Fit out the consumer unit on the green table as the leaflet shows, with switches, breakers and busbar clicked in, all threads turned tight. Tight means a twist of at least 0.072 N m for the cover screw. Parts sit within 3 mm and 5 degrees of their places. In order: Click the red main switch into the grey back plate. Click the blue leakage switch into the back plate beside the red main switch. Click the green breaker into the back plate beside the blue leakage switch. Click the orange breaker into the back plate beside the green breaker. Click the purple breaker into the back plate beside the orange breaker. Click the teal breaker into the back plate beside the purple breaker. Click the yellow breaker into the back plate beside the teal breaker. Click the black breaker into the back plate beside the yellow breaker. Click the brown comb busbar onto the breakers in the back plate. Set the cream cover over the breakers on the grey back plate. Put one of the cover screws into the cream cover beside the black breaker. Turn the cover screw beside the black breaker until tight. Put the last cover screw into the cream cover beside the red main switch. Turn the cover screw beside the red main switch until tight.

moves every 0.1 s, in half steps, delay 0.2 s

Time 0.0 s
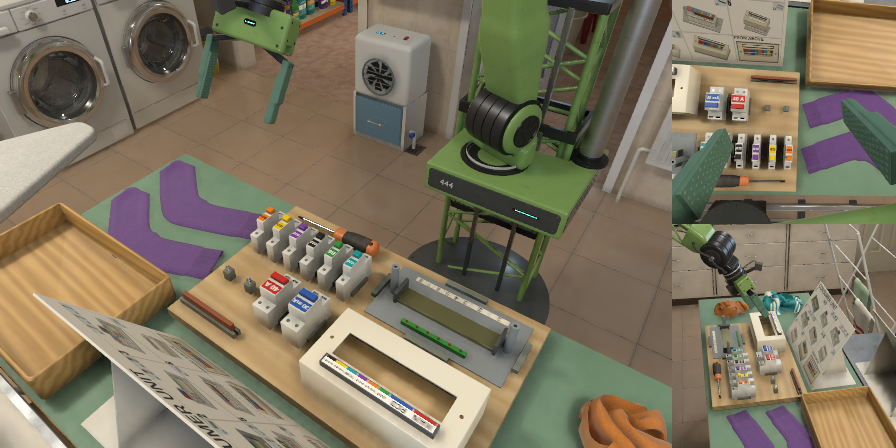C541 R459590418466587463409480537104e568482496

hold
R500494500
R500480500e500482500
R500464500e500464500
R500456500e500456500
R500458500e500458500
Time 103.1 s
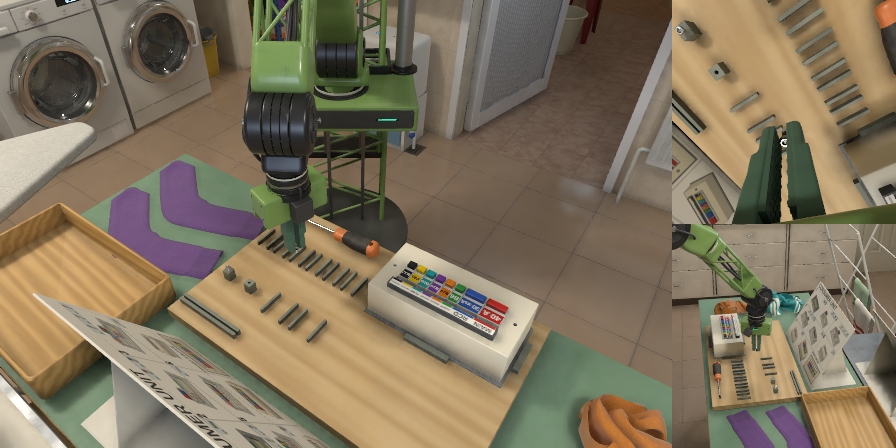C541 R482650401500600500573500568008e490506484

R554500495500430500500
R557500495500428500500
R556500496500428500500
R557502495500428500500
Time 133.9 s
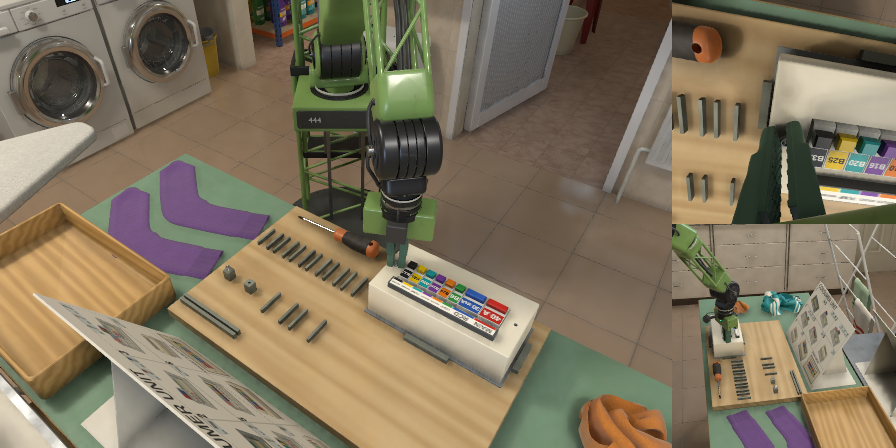C541 R522660400500600500592500462008e513512478

R502498501500526500506
hold
hold
R497500501500482500500
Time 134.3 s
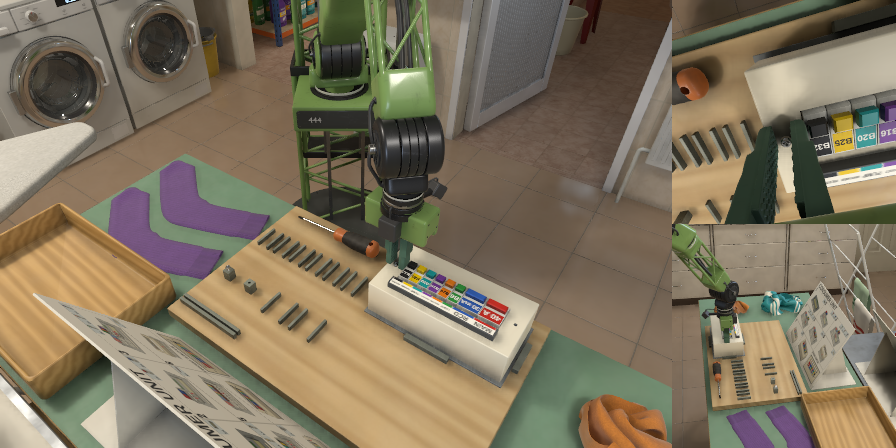C541 R522660400500600500579500439014e513512478

R497500501500452500500
R497500501500430500500
R497500501500422500500
R497500501500422500500
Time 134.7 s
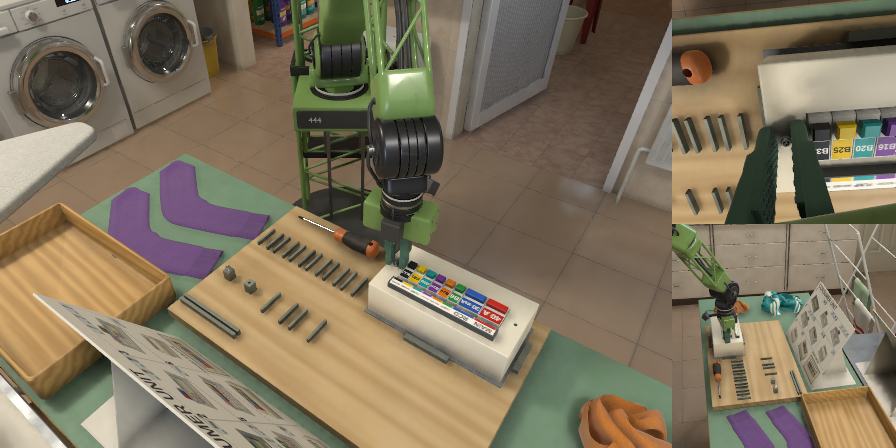C541 R522660400500600500592500460014e513512478

R497500501500424500500
R496500500500424500500
R497500498500422500500
R497500498500422500500
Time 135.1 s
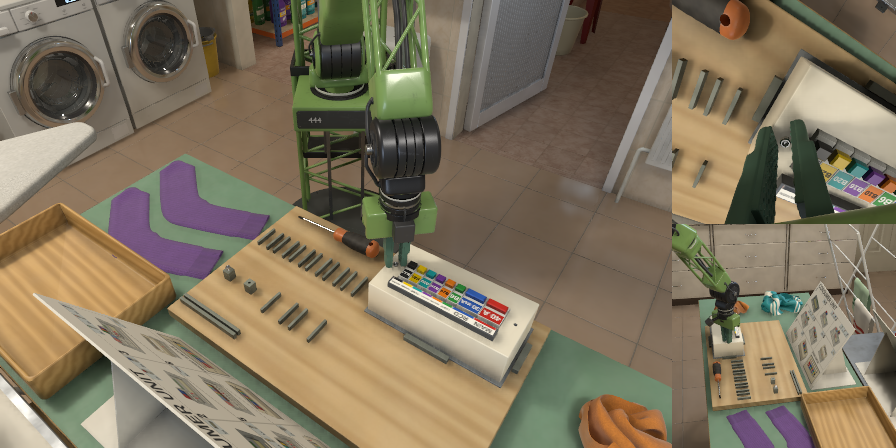C541 R521660401500600500597500526014e512512478

R498500499500422500500
R498500499500422500500
R499500497500422500500
R498500496500420500500
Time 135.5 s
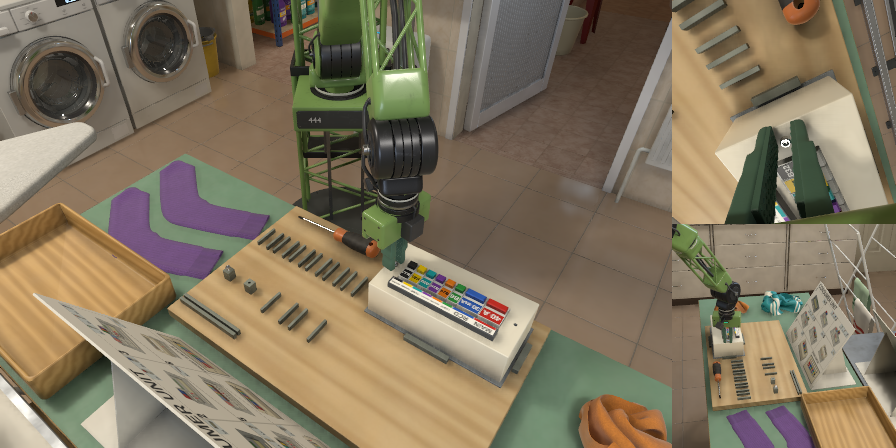C541 R521660400500600500565500576014e512512478

R498500496500420500500
R499500497500420500500
R499500497500418500500
R499500497500418500500
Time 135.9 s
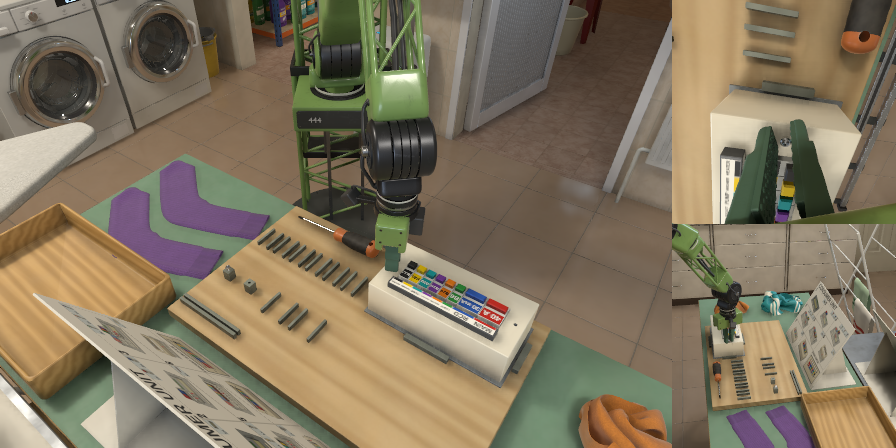C541 R520660399500600500508500600014e512512478

R502500497500420500500
R502500497499420502500
R502500497499418502500
R502500497500424500500
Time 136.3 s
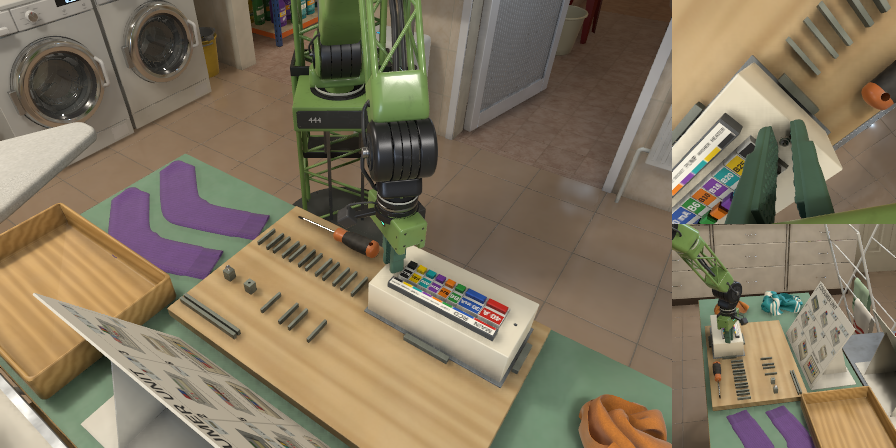C541 R520660399500600500455500589014e512512477

R501500498500454500500
hold
R500500500500498500500
hold
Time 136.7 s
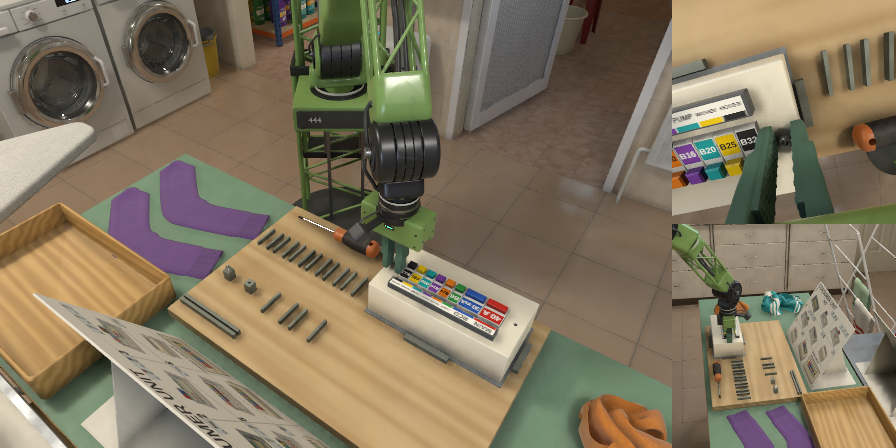C541 R521660398500600500421500561014e512513477

hold
R502500501500500500486
R503502499500506500500
R500502500500536500500
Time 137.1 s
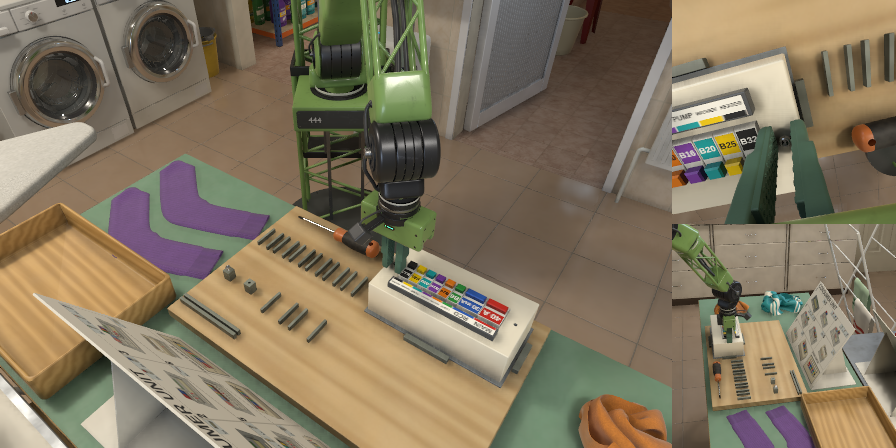C541 R521660398500600500421500561013e512513477

R499502502500566500500
R499502502500580500500
R499502502500582500500
R499502502500582500500
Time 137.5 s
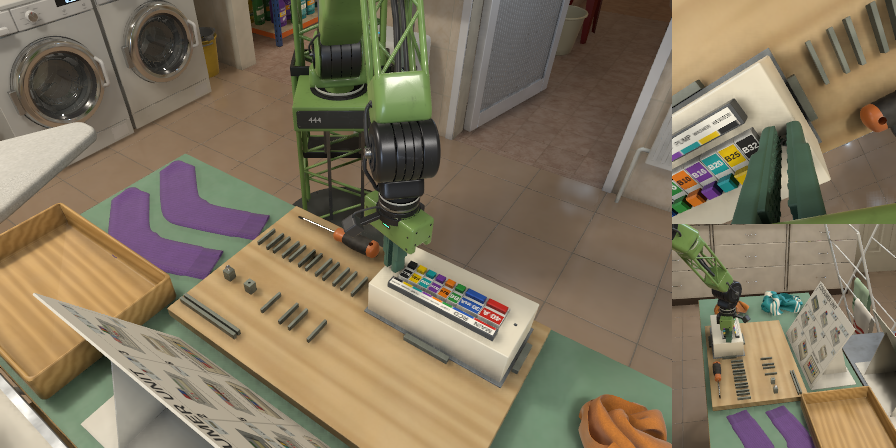C541 R521660399500600500446500584008e512513477

R501500503500580500500
R501500503500580500500
R501500503500582500500
R501500503500582500500
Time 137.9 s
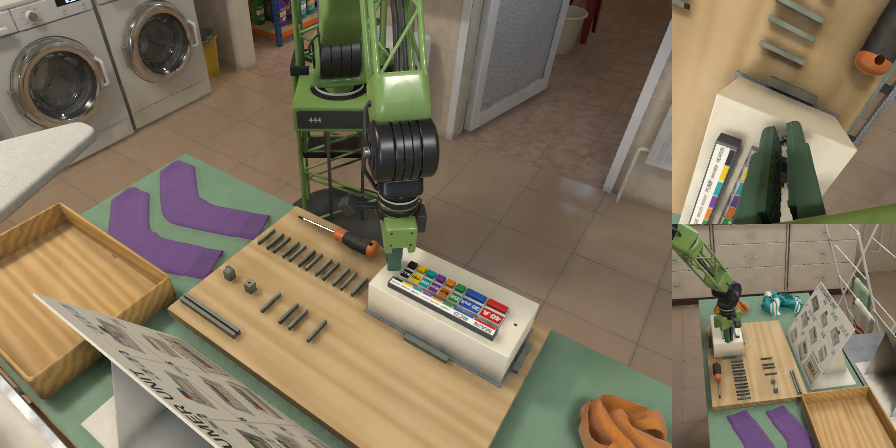C541 R520660399500600500514500599008e512512477

R502500504500580500500
R502500504500578500500
R503500502500578500500
R503500502500578500500
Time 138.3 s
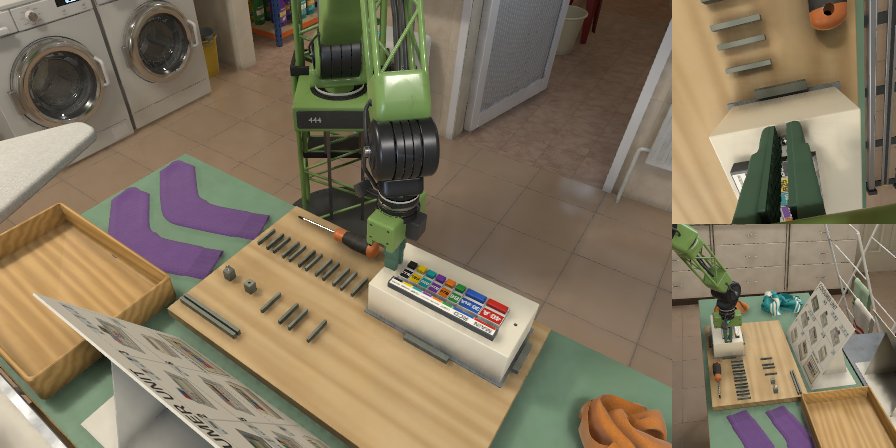C541 R521660400500600500569500573008e512512478

R503500502500578500500
R503500502500576500500
R504500500498576499500
R504500500498578499500
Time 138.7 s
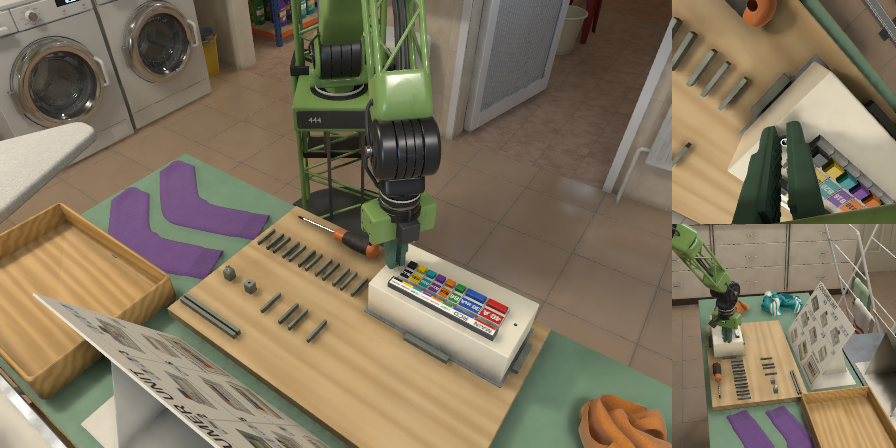C541 R521660400500600500598500521008e513512478

R504500500501578498500
R504500500501576498500
R503498499500576500500
R502498501500560500510
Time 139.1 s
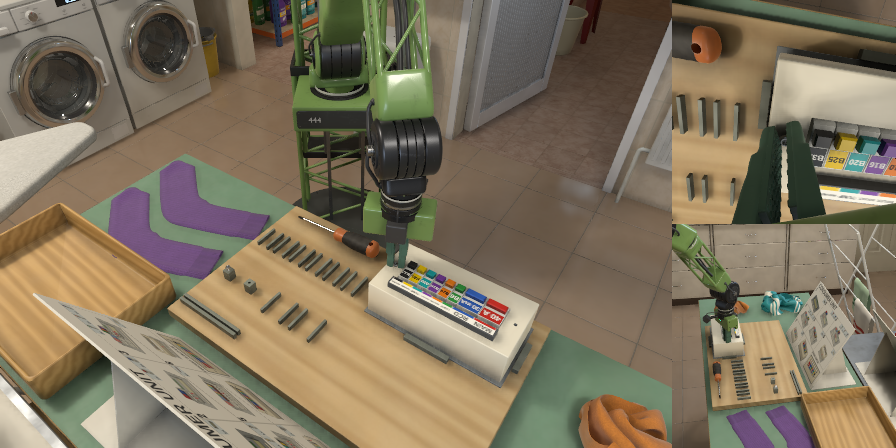C541 R522660400500600500595500469008e513512478

R502498501500528500506
hold
hold
R497500501498482499500
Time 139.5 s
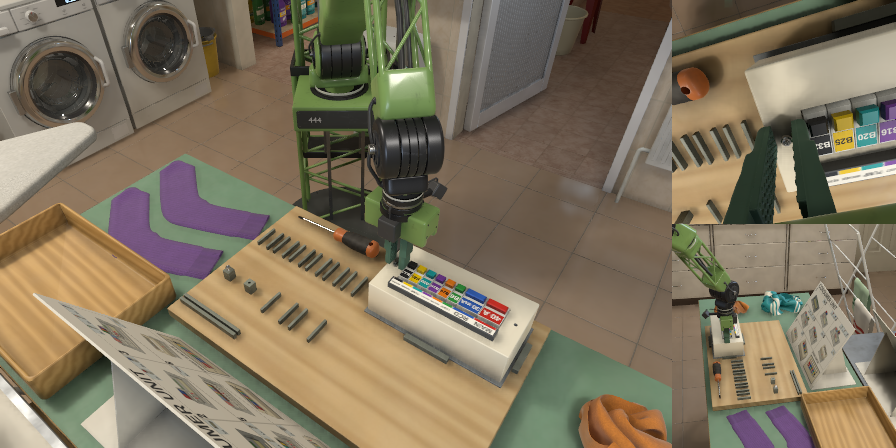C541 R522660400500600500579500438014e513512478

R497500501500450500500
R497500501500428500500
R497500501500424500500
R496500502500424500500
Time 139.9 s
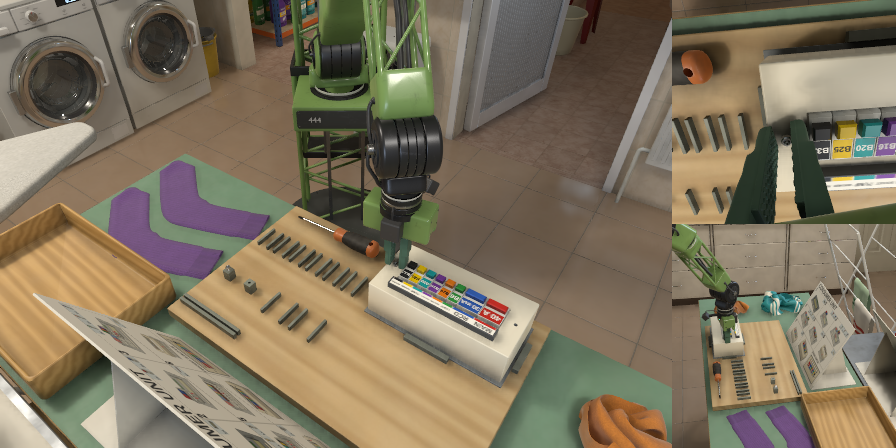C541 R522660400500600500595500467014e513512478

R498500499500422500500
R497500498500422500500
R497502498500422500500
R498500499500424500500
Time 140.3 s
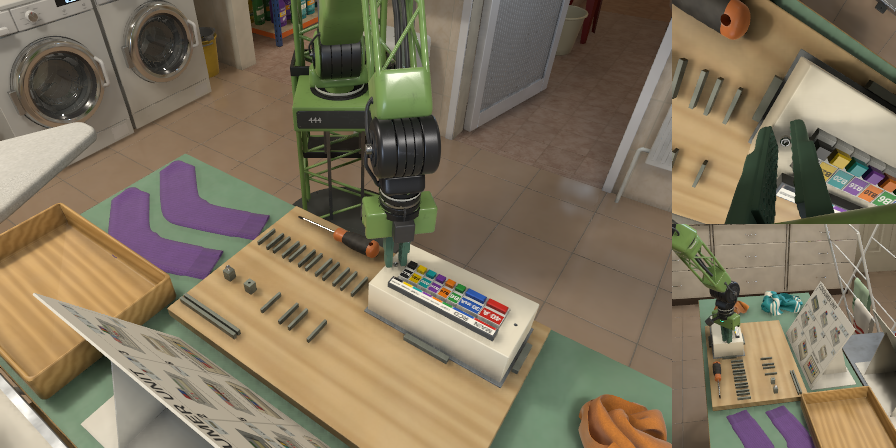C541 R521660400500600500596500526014e512512478

R498500499500424500500
R497500498500422500500
R497500498500420500500
R498500499500420500500
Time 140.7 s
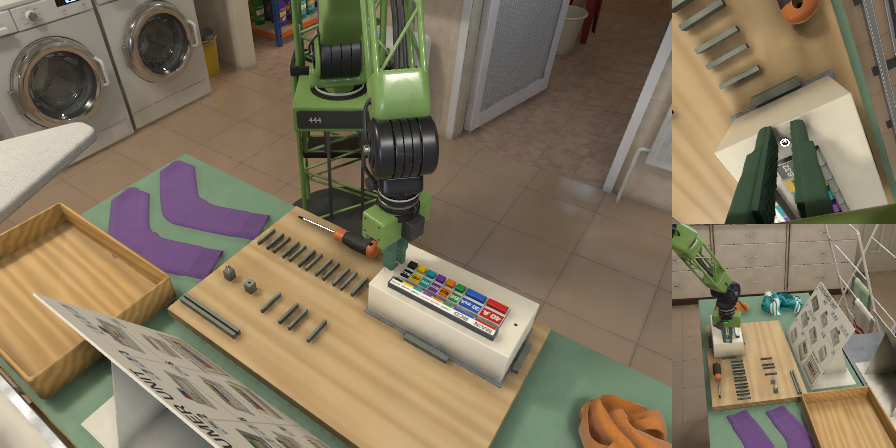C541 R520660400500600500565500576014e512512478

R499500497500420500500
R500500496500420500500
R500500496500418500500
R499500497500418500500
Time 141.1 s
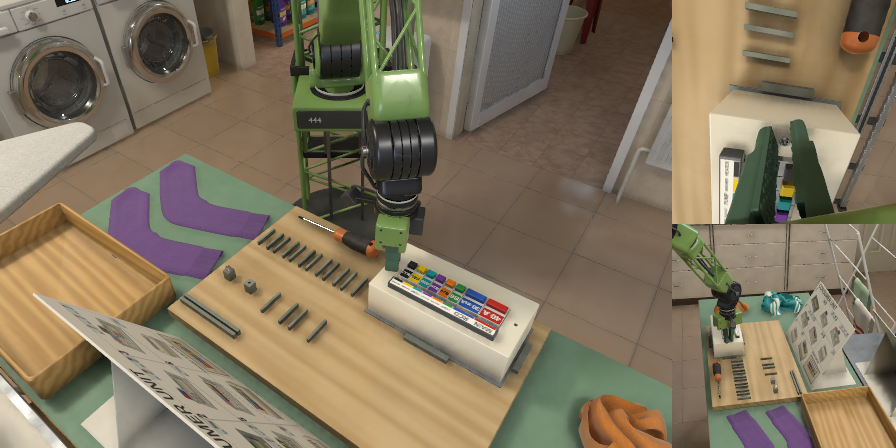C541 R520660400500600500516500599014e512512478

R499500497500420500500
R502500497500420500500
R502502497500418500500
R502500497500424500500
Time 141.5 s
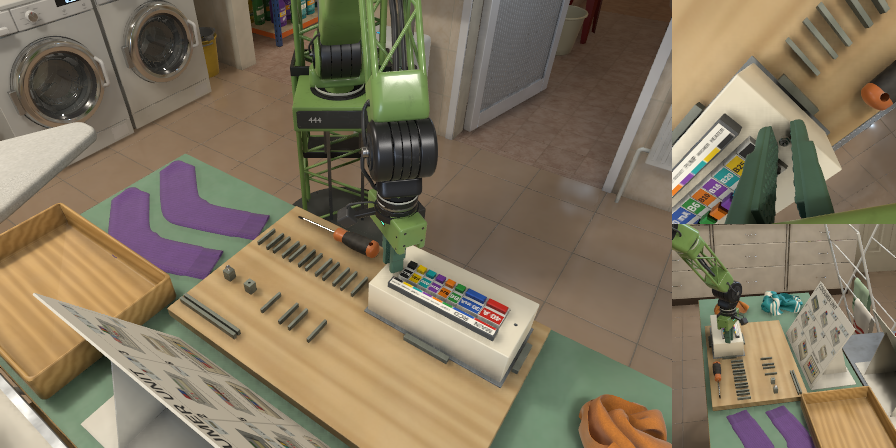C541 R520660399500600500448500586014e512512477

R501500498500454500500
hold
hold
hold
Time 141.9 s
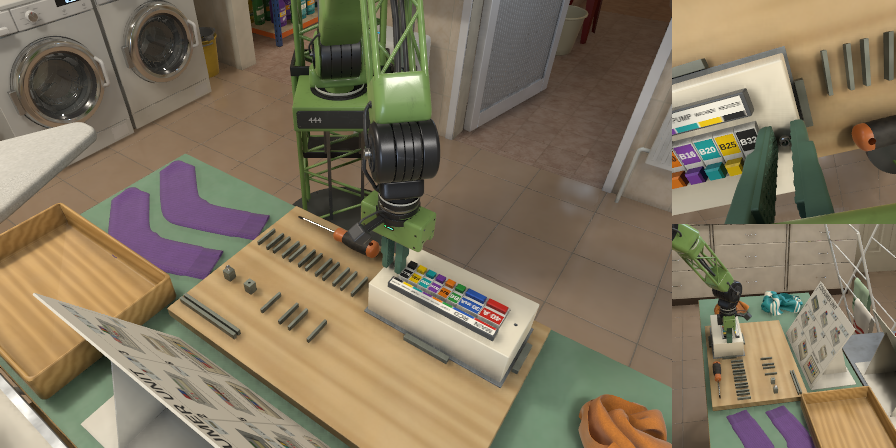C541 R521660398500600501421500561014e512513477

R503500499500500500486
R503502499500506500500
R500502500500534500500
R499502502500566500500
R499500502500580500500
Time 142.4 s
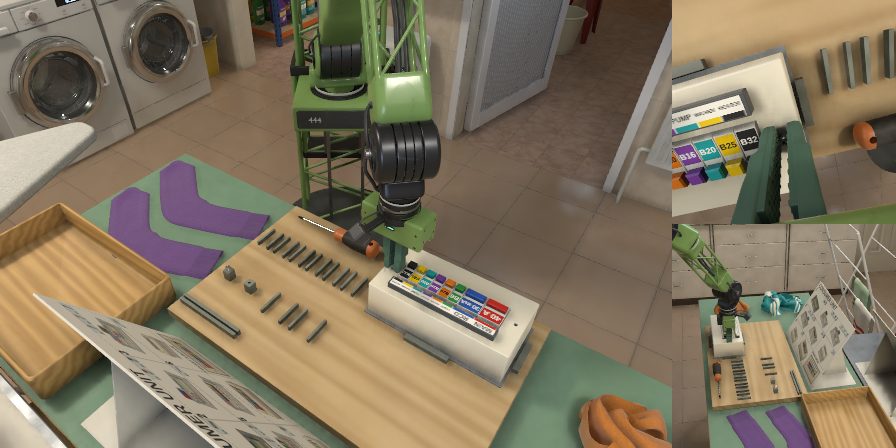C541 R521660398500600501429500570008e512513477

R499500502500582500500
R499500502499580502500
R499500502500580500500
R501500503500582500500
